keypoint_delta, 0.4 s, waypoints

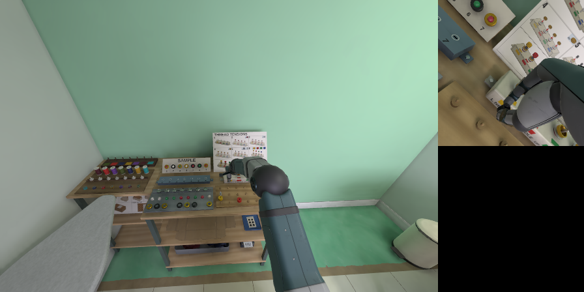R 63 693 706, 0 100 0, -15 0 99, 1, tips 16 36 124, 16 60 125, 6 44 66. Camera 764, 0 52 85, 100 0 0

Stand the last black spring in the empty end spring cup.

R507466559500499504502499496t501508498i501493498m500500497
